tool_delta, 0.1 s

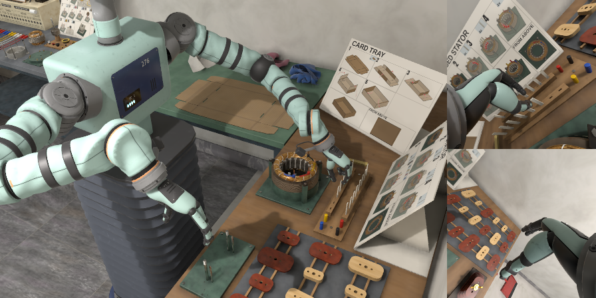R -113 600 540, 0 100 0, 85 0 -52, 81, tips 13 -10 103, 18 89 104, 3 90 105. L 286 872 944, 5 100 -3, -86 6 50, 7, tips 12 -25 104, 13 -53 105, 6 -37 62. Base. Camera 1765, -4 61 79, 100 7 0

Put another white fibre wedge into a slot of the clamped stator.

R500500500500500500500t500500500 L500500505501498493499t500499500i500500500m500500500 B500500500
